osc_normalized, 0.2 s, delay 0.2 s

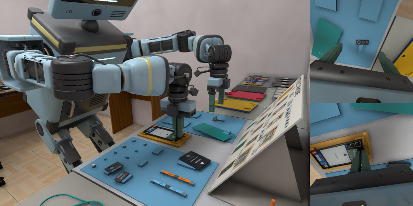R 544 -2 780, 0 0 -100, 100 0 0, 4. L 598 230 821, 0 0 -100, 0 100 0, 100. Base. Camera 855 -558 1098, -56 77 -31, 82 58 -5

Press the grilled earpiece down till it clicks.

[-0.003, 0.005, -0.019, 0.000, 0.000, 0.000, 1.00, 0.000, 0.000, 0.000, 0.000, 0.000, 0.000, -0.81, 0.000, 0.000, 0.000]
